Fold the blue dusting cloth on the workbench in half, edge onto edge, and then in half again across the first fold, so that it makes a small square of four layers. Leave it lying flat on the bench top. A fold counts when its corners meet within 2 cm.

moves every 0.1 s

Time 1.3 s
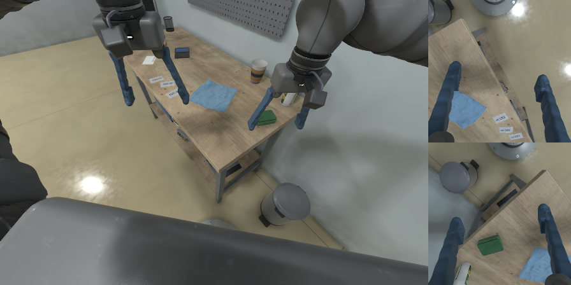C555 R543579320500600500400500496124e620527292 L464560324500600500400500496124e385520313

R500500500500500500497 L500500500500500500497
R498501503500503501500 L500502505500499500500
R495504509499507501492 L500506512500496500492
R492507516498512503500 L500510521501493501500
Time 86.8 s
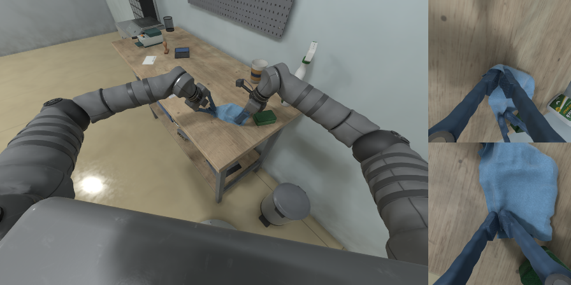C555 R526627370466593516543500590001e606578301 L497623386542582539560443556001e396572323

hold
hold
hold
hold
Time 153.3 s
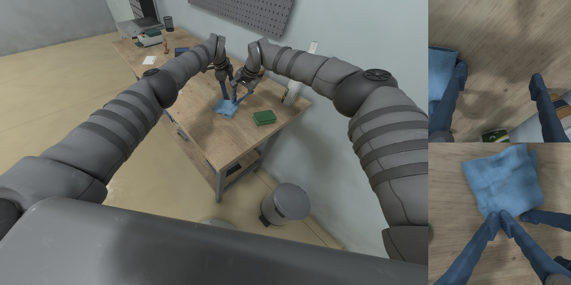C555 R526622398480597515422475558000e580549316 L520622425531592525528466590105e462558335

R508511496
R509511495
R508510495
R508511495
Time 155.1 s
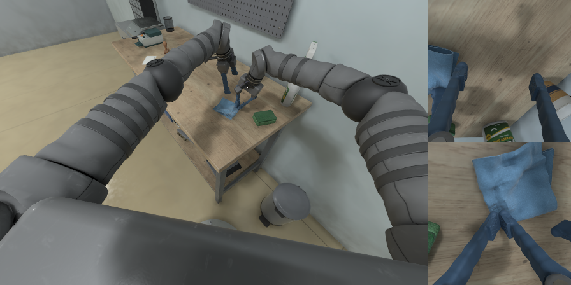C555 R530626396479597515422474558000e586551315 L522611426527592527538464585105e467552334

R496472488497500497500 L494488486509514511500
R491472480496500495500 L490494481506511508500
R488477473494500493500 L487499478
R485485468494500492500 L489502482
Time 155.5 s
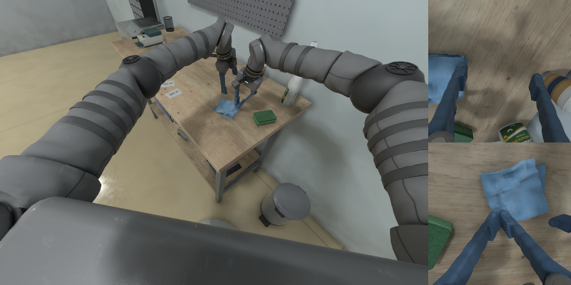C555 R528619391483598512422479558000e586544315 L519609422522592531549462578105e452552337

R483492465493500491500
R485497467494500492500
R486499471494500493500
R490500480
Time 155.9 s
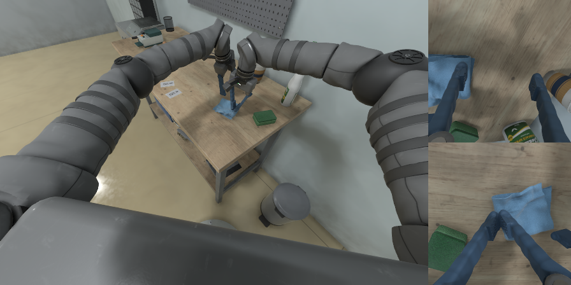C555 R523617380493600505420491559000e583539315 L518610419522592531550462578105e447552337

hold
hold
hold
hold
hold
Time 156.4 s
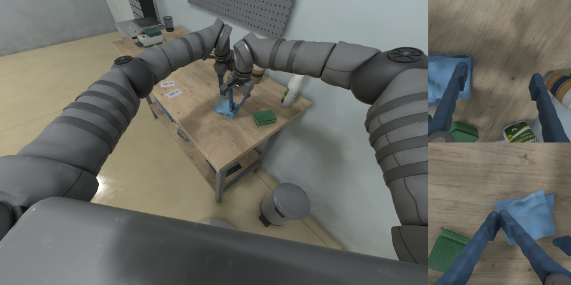C555 R522617378494600504420493560000e582538315 L518610419522593531550462578105e447552337

R500505497499500499500
R500510495499500498500
R500515494498500497500
R500516495498500497500
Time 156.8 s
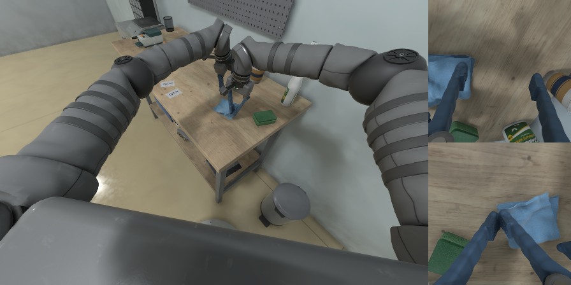C555 R522619377496600503420495560000e581539315 L518610419522593531550462578105e447552337

R499517497498500497500
R497517500
R494516503
R492514506
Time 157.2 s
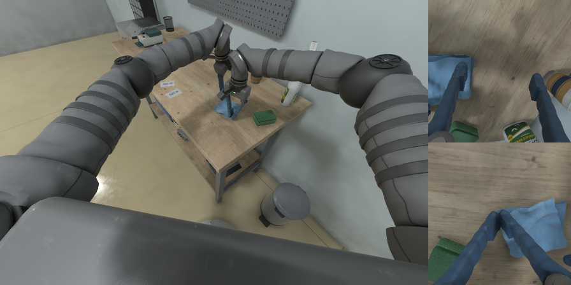C555 R521625377498600501420498560000e578542316 L518610419522593531550462578105e447552337

R490511507
R490508507
R493505506
hold
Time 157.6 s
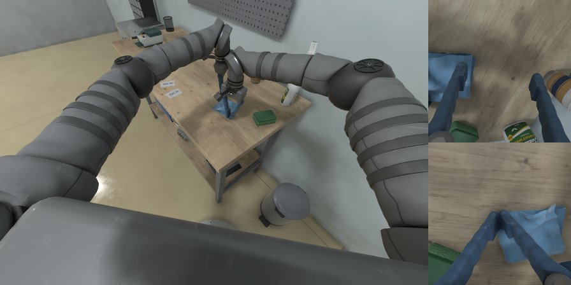C555 R518627379498600501420498560000e574544317 L518610419522593531550462578105e447552337

hold
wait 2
R500502500500500499500
R499504501
R499506501
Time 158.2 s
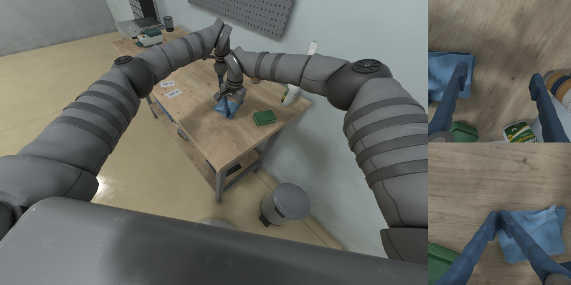C555 R518627379499600501420498560000e573544317 L518609419522593531550462578105e447552337

hold
R500502500 L500500500
R500496499
R502486500500499500500
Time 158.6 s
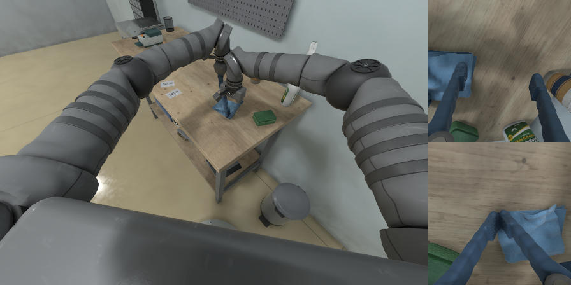C555 R518627379499600501420498560000e573544317 L518610419522593531550462578105e447552337

R505477501
R511472503502500502500
R518473505503500504500
R522481508503500505500
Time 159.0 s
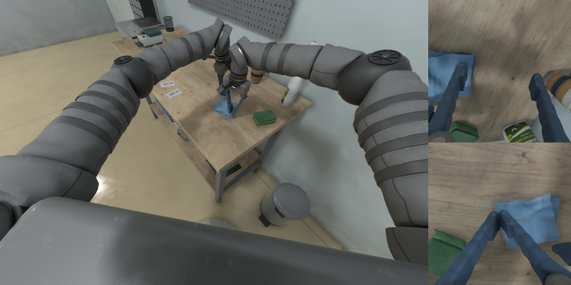C555 R521619380497600503420496559000e576540316 L518609419522593531550462578105e447552337

R522489510 L500500500
R516496509501500503500
R510499506
hold
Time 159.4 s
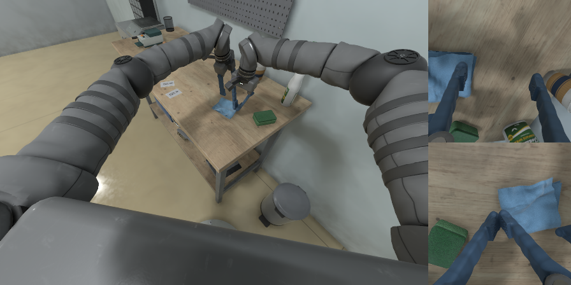C555 R526618383493600505420492559000e582539315 L518609419522593531550462578105e447552337

hold
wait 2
L501504502
L501509504
L502514506
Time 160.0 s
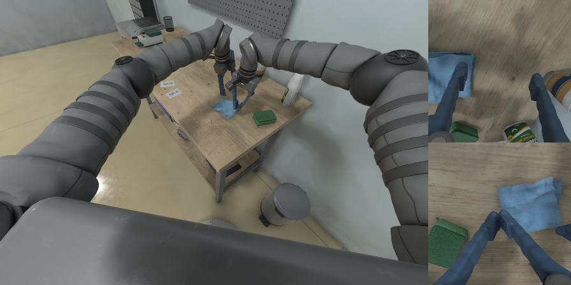C555 R526618383493600505420492559000e582540315 L518610419522593531550462578105e447552337

L502515506
L502516505499500501500
L502517504
L503516505
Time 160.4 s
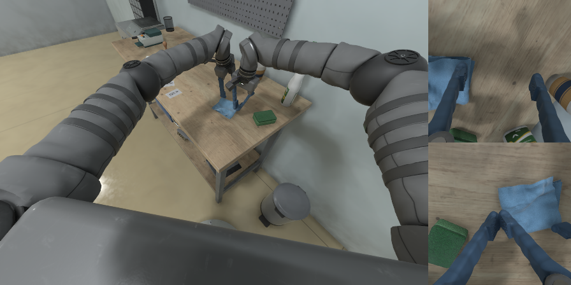C555 R526618383493600505420492559000e582539315 L518615421522593530551463578105e451555337

L504514507
L506511510501500500500
L506510512
L506510510
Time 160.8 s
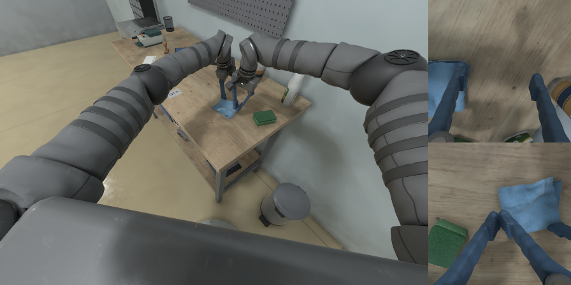C555 R526618383494600505420492559000e582539315 L520619424522593530551463578105e458556336

L505510508
L503507505
L501504503
hold
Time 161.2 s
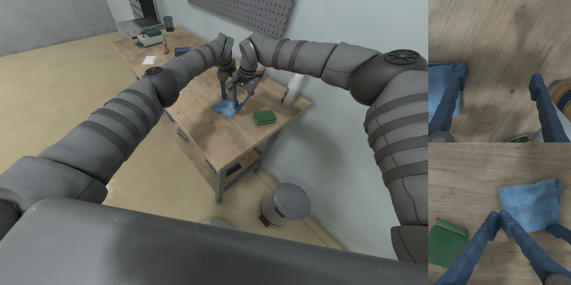C555 R526618383493600505420492559000e582539315 L521621425522593530551463578105e464557334

hold
hold
L500503501
L500505501
L500506501
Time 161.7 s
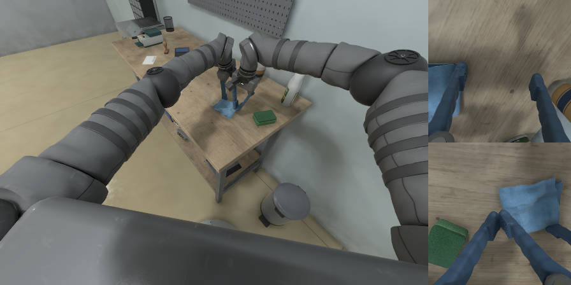C555 R526618383493600505420492559000e582539315 L521621426521593530551463578105e464557334

L500505501
L500502501
L500497501501500499500
L499489501
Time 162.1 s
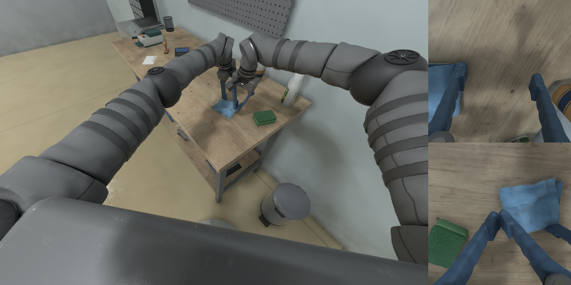C555 R526618383493600505420492559000e582540315 L521621426521593530551463578105e465557334

L498480501
L494474499
L489472495
L486475493
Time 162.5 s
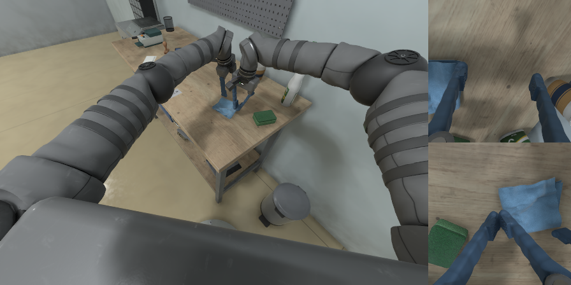C555 R526618383493600505420492559000e582540315 L520615425522593531551462578105e459554336

L485478493
L490486494
L494492497
hold
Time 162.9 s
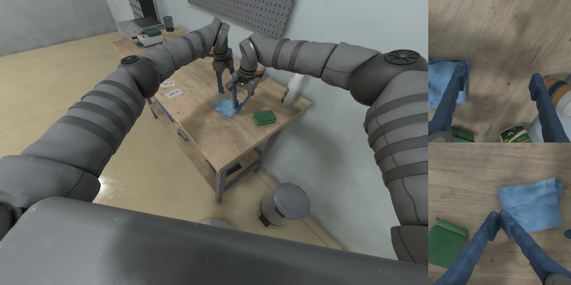C555 R526618383493600505420492559000e582540315 L516610423522592531550462578105e451552337

hold
hold
R497505500500500499500
R495509500499500498500
R493513500498500497500
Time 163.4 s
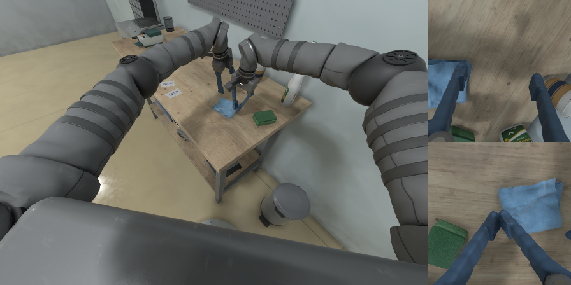C555 R526619383494600504420493559000e581540316 L516609423522593531550462578105e450551337

R492515500498500497500
R493516500498500497500
R494516501498500497500
R494516503
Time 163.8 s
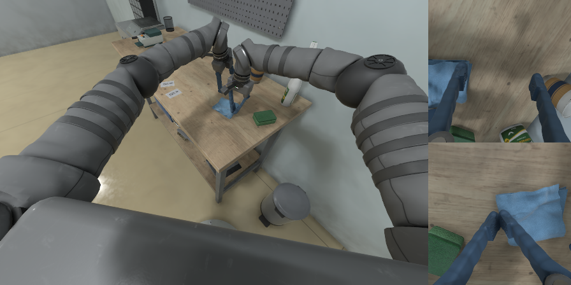C555 R524623383497600502420497559000e576542317 L516609423522593531551462578105e450551337

R494515504
R494514504
R496512504
hold
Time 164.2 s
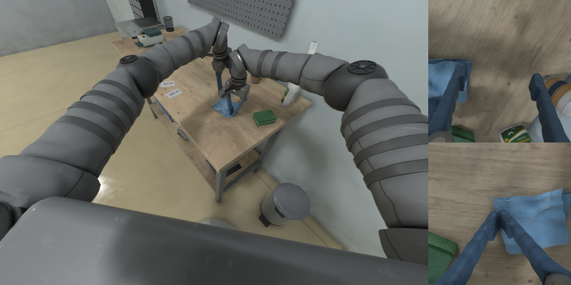C555 R522628384498600501420498559000e572545318 L516609423522593531551462578105e450551337

R499505501
hold
hold
L496502491495500499487
L491505481490501498470
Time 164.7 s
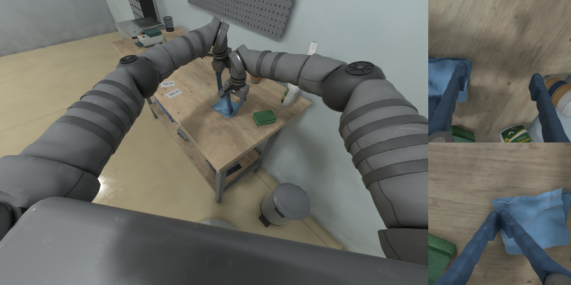C555 R522628384498600502420498559000e571546318 L516609423522593530550463578105e450551337

L485508471485501496500
L481510463481502496460
L480511458479502495460
L480511455478502496469
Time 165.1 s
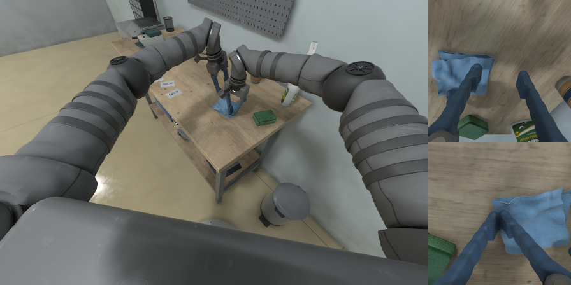C555 R522628384498600502420498559000e572546318 L511612413526596514550474583058e443552338

L481512454478502498500
L484513455479501500491
L487513460482501502500
L490511467485501502500
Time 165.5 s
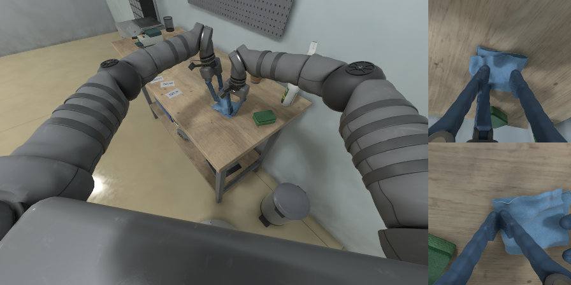C555 R522628384498600502420498559000e571546318 L505616399528596493551492586034e437554338

L494507478
L497504488494501501500
hold
hold
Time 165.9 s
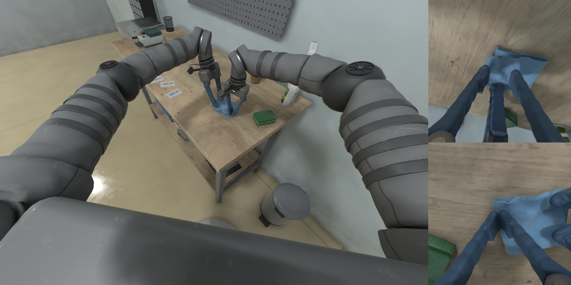C555 R522628384498600502420498559000e571546318 L504618394526595484552500585034e436555337

hold
L500500500
L500501500500500500490
L500506499
L500512498500499500486
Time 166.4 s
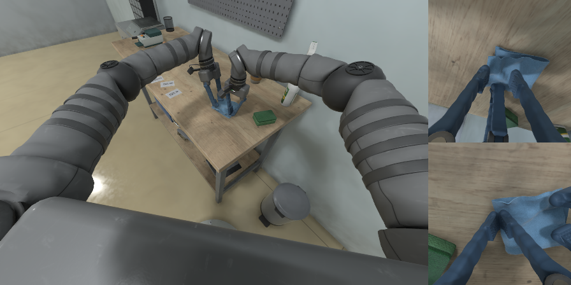C555 R522628384498600502420498559000e571546318 L504618394526595484552500585034e436555337

L500517497
L500519498
L500517499
L500515500
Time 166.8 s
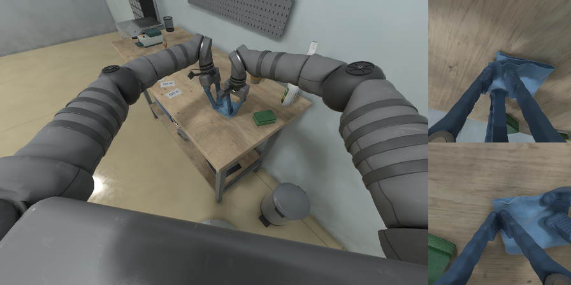C555 R522628384498600502420498559000e571546318 L504623393526595484551500586020e436558337

L500509500
hold
hold
hold
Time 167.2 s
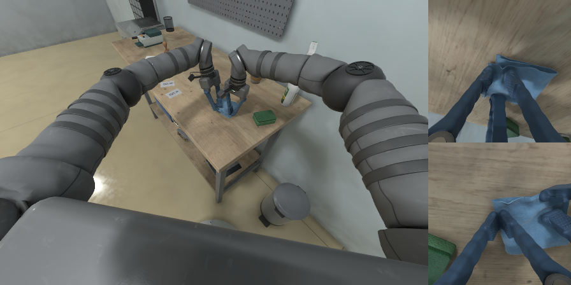C555 R522628384498600502420498559000e571546318 L504625393526595484551500586020e436559337

hold
L501501502500500500493
L502502504500500499490
L502502504500501499490
L502501503500501500490
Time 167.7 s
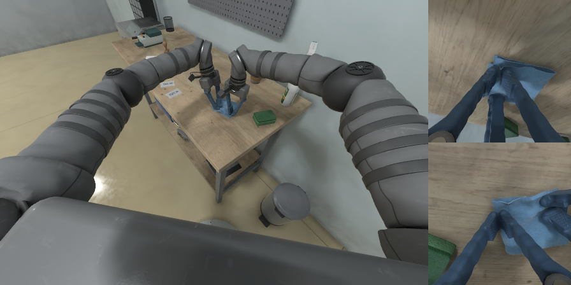C555 R522628384498600502420498559000e571546318 L504626394527595484552500586009e437559337

L501501501500500500495
L501500501500500500495
hold
hold
hold
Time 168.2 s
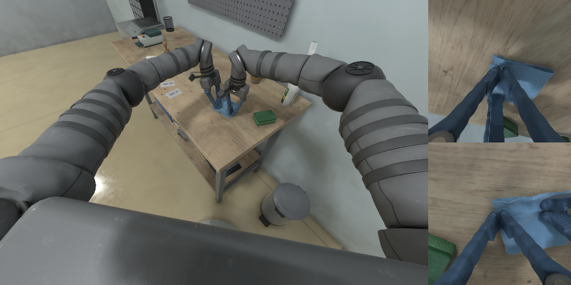C555 R522628384498600502420498559000e571546318 L505626394527595484552500586002e438559337

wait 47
L500500500500500500512
hold
hold
hold
hold
hold
L500501500500500500493
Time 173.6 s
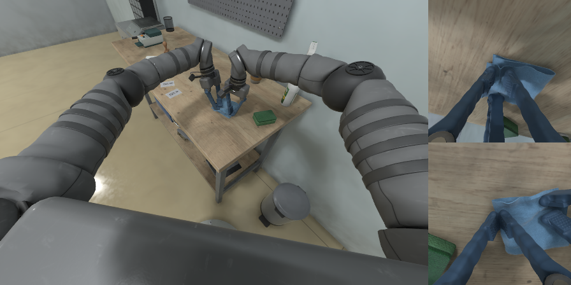C555 R522628384498600502420498559000e571546318 L504626394527595484552500586014e437559337

L500501500500500500493
L500501500500500500493
L500500500500500500494
L500500500500500500495
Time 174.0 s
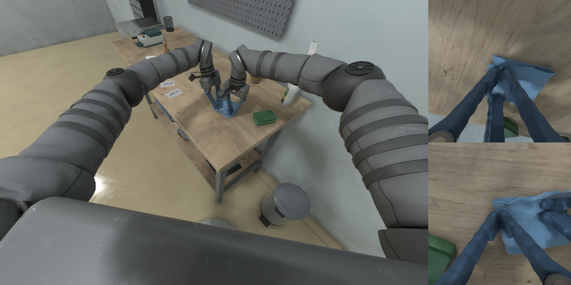C555 R522628384498600502420498559000e571546318 L504626394527595484552500586002e437559337

hold
hold
hold
hold
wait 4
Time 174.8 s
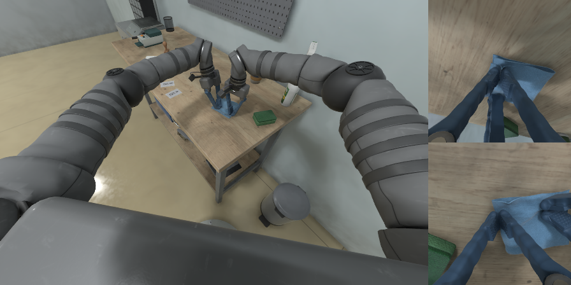C555 R522628384498600502420498559000e571546318 L504626394527595484552500586001e437559337

hold
hold
hold
hold
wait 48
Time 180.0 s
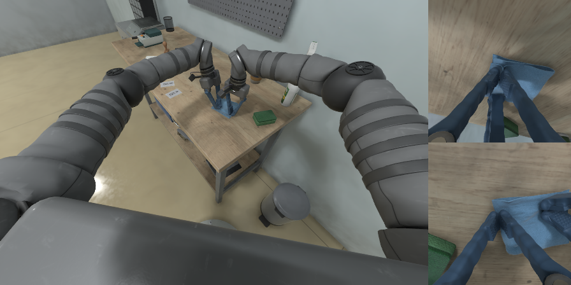C555 R522628384498600502420498559000e571546318 L504626394527595484552500586001e437559337

hold
hold
hold
hold
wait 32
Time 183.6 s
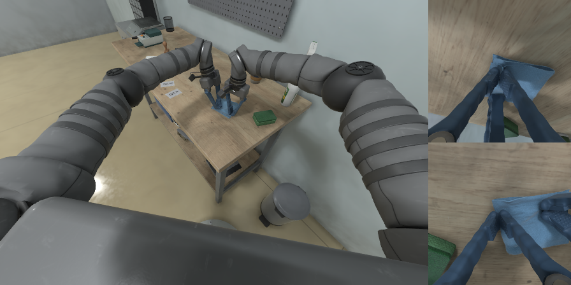C555 R522628384498600502420498559000e571546318 L504626394527595484552500586001e437559337

hold
hold
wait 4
L499500502
L498500504
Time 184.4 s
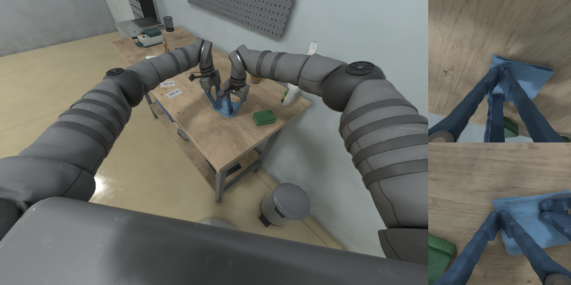C555 R522628384498600502420498559000e571546318 L504626394527595484552500586001e437559337

L498500505499500501500
L497500505
hold
hold
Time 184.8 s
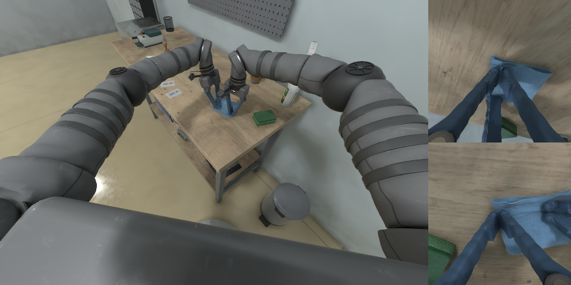C555 R522628385498600502420498559000e571546318 L504626395526595483552501586001e439559337

hold
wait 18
L499500501501500500515
hold
hold
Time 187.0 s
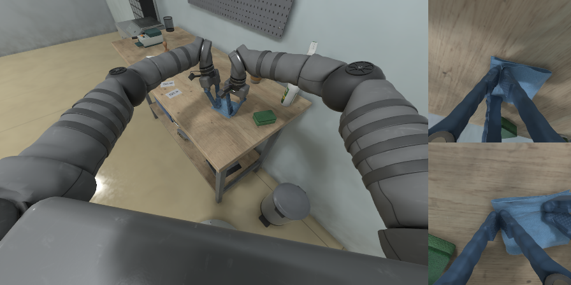C555 R522628385498600502420498559000e571546318 L504626395526595484552500585002e439559337

L499500501501500500517
L500499500
L500497500
L500493500
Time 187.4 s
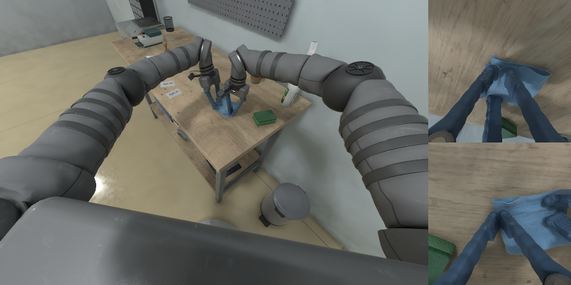C555 R522628385498600502420498559000e571546318 L504625395526595484552500585018e438559337

L499488501500500500522
L499481501
L498476502500500500526
L498474502
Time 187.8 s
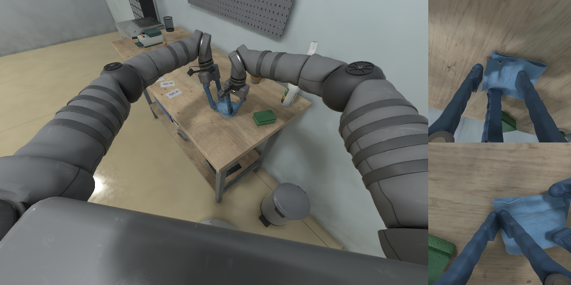C555 R522628385498600502420498559000e571546318 L503619395526595485552500586060e438556337

L498475502
L498482501
L499490501
hold
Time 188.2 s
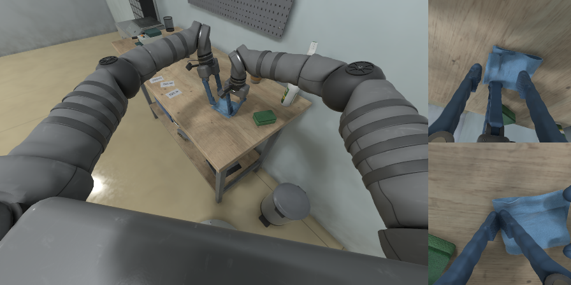C555 R522628385498600502420498559000e571546318 L503614396526595485552500586060e437552338

hold
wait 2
R500497499
R500490499499500499523
R498480501
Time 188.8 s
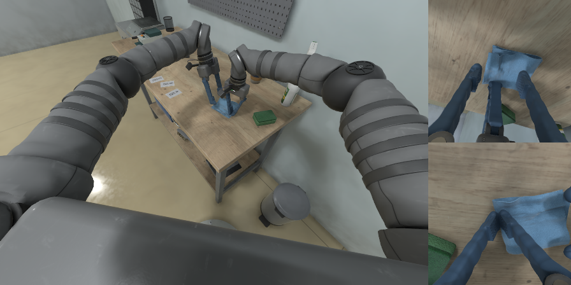C555 R522627384499600501420498559000e571545318 L503614396526595484552500586060e438552338

R495471504499500500540
R492466507500500500540
R489466508500500500540
R487466509500500500540
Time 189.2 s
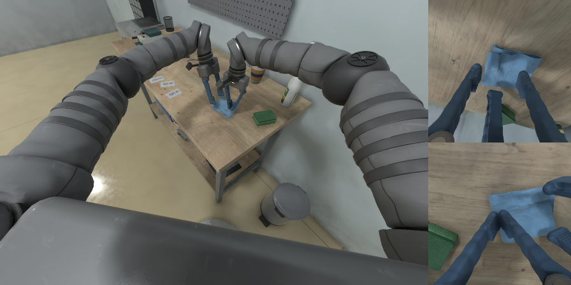C555 R520618386499600501420498559000e568540318 L503614396526595484552500586060e438552338

R486467510500500500540
R486469510500500500540
R488472509500500500540
R491480506500500500540
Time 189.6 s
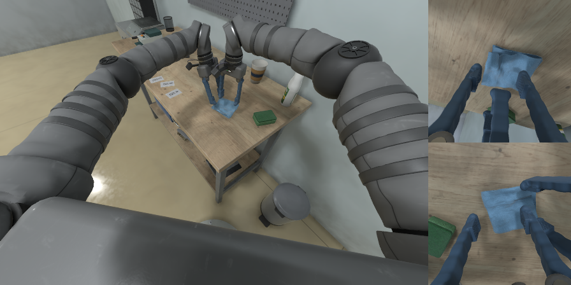C555 R516608389499600501420499559081e560536318 L503614396526595484552500586060e438552338

R495488504500500500540
R498495502500500500528
hold
hold
